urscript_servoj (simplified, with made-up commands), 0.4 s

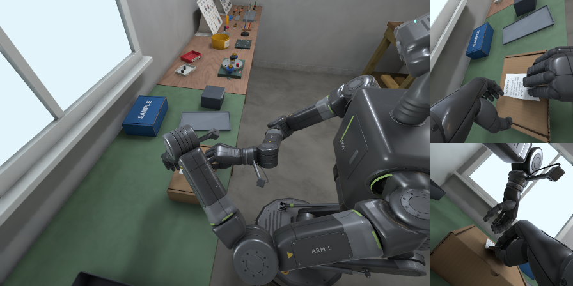R joints 47 8 -66 110 -29 -74 57, 527 83 903, 71 10 -70, 67 21 71, 0, tips 15 40 123, 21 51 125, 4 51 124, -12 48 121, -27 49 109. L joints 75 23 -44 79 60 -95 -6, 588 138 926, -13 18 -98, -69 69 21, 52, tips 15 -13 124, 21 -80 125, 4 -80 125, -13 -81 122, -27 -83 109. Torso joints 222. Base. Camera 389 470 1489, 17 -64 -74, -97 -26 0
right: servoj([0.8223, 0.1384, -1.1547, 1.9152, -0.5141, -1.2890, 0.9959])
right: rq_move(255)
right: set_thumb([0.015, 0.040, 0.123])
right: set_index([0.021, 0.051, 0.125])
right: set_middle([0.004, 0.051, 0.124])
right: set_ring([-0.012, 0.048, 0.121])
right: set_little([-0.027, 0.049, 0.109])
left: servoj([1.3057, 0.4100, -0.7650, 1.3861, 1.0528, -1.6614, -0.1052])
left: rq_move(117)
left: set_thumb([0.015, -0.013, 0.124])
left: set_index([0.021, -0.080, 0.125])
left: set_middle([0.004, -0.080, 0.125])
left: set_ring([-0.013, -0.081, 0.122])
left: set_little([-0.027, -0.083, 0.109])
set_torso([0.222])
set_base([0.000, 0.000, 0.0000])

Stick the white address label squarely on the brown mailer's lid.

right: servoj([0.8205, 0.1382, -1.1555, 1.9142, -0.5148, -1.2881, 0.9970])
right: set_thumb([0.016, 0.043, 0.122])
right: set_index([0.021, 0.048, 0.123])
right: set_middle([0.005, 0.049, 0.123])
left: servoj([1.2729, 0.3492, -0.8014, 1.3874, 1.0018, -1.6216, -0.0555])
left: set_thumb([0.015, -0.014, 0.124])
left: set_middle([0.004, -0.081, 0.125])
left: set_ring([-0.013, -0.080, 0.122])
set_base([0.000, 0.000, 0.0001])
